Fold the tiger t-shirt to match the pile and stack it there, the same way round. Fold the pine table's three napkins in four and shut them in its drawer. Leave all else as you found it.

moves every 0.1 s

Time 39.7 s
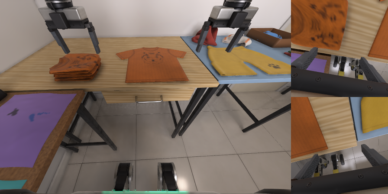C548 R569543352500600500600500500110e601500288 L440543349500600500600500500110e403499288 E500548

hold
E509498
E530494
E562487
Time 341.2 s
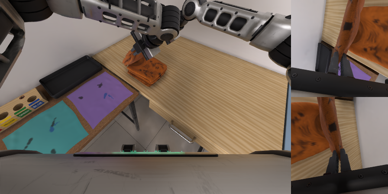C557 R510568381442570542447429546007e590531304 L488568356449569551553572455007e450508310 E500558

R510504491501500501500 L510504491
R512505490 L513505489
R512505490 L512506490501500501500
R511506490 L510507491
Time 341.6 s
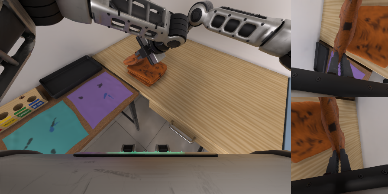C557 R516571377442569543448428545007e596532301 L494571351449569552552573455007e454509310 E500558

R511507491 L510507491
R510507492501499501500 L510507491
R509508492 L510507491
R509509492 L509508492501499501500
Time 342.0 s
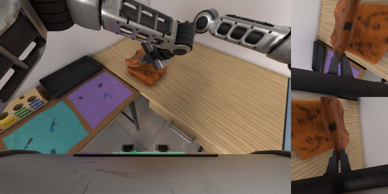C557 R520574373441568543448427544007e602534297 L498574347448568552552573455007e458512310 E500558

R509509492500500501500 L509509492
R509510493501500501500e510501492 L509510492501500501500
R509511493 L508511493501500501500
R508511493501500501500 L508512494501500501500
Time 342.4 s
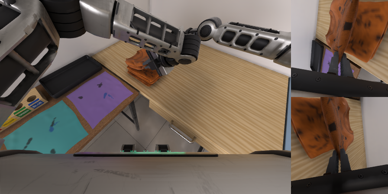C557 R524578370440567544449426543007e606535294 L502578344447567552551574456007e463515310 E500558

R508512493 L507512494501500501500
R507512494 L507511494501500501500e510505498
R506510496501500501500 L506510495e510505498
R504510496 L505510496501500501500e508505498
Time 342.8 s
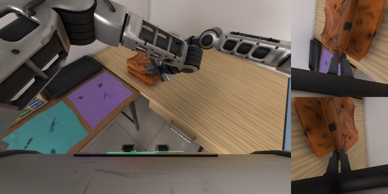C557 R527583368439566545450425543007e609537291 L504583342446565553550576457007e468518309 E500558

R504510496501500501500 L504510496
R504509497 L504509497501500501500
R504509497 L504509497
R503508498501500501500 L503508497
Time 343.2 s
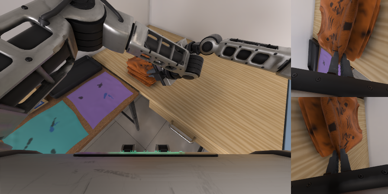C557 R528587366439565546451424542007e610539289 L506587341445564554549577458007e471521308 E500558

R503509498 L502508498501500501500
R502508498501500501500 L502508498
R502507499 L502507499501500501500
L501504500
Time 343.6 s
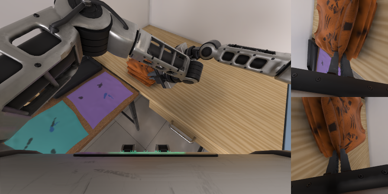C557 R529591365438563546452423541007e611541288 L507590340444563554547578459007e473523308 E500558

hold
hold
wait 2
R501501500 L500502499
R501502499 L501503499
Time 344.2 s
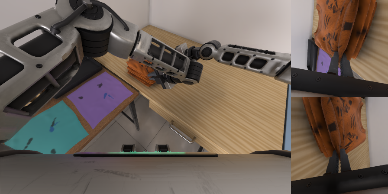C557 R529591365438563546452423541007e611542288 L507591340444563555547578459007e473524308 E500558

R501503499
R500502500500500500505 L501502499500500500505
R500501500 L500501500
R500501500500500500506 L499500500500500499506
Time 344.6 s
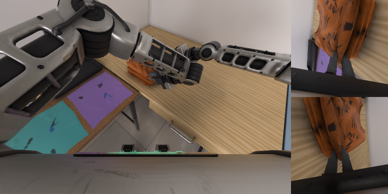C557 R529591365438563547452422541018e611542287 L507591340444562555547578459018e474524308 E500558

R498499502 L498499501
R498498502500500500508 L498498502499500500508
R498496503 L498496503
R499497502 L498497502
